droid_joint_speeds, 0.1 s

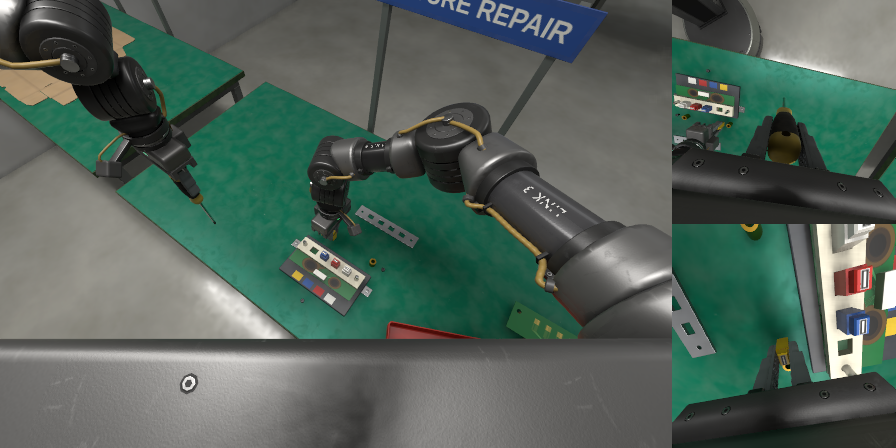R joints 74 -9 -118 63 -60 -2 110, 498 12 817, 0 0 -100, -81 59 0, 15. L joints 112 42 -120 117 -70 9 125, 471 301 1074, -1 0 -100, 60 80 0, 32. Torso joints 849. Base. Head 0 60. Camera 117 1 1528, 50 0 -87, 0 -100 0

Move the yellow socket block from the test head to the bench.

[-0.04, -0.03, -0.02, -0.09, 0.02, 0.02, -0.04, 0.92, 0.00, 0.00, 0.00, 0.00, 0.00, 0.00, -0.01, 1.00, 0.000, 0.000, 0.000, 0.00, 0.00, 0.00]
